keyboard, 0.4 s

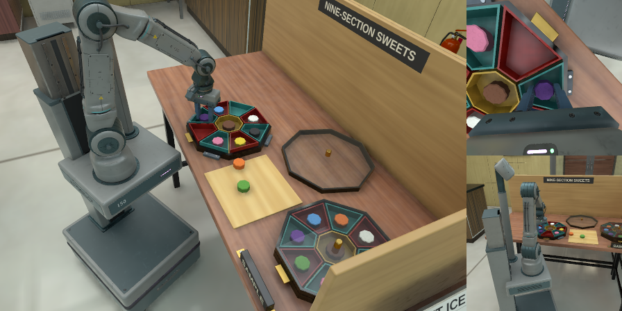R -88 755 1000, 0 100 0, -93 -1 37, 39. Base. Camera 790, 2 69 72, 100 -3 0

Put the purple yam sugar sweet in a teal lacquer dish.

> f4 z4
